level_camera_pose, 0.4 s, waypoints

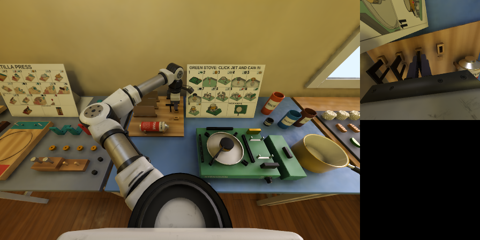R -25 506 531, 0 100 1, 0 1 -100, 9. Base. Head 0 50. Camera 567, 0 77 64, 100 0 0
R494627383500600501500501400009 B500500500 E500500

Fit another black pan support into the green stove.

R494624383500600501500501400000
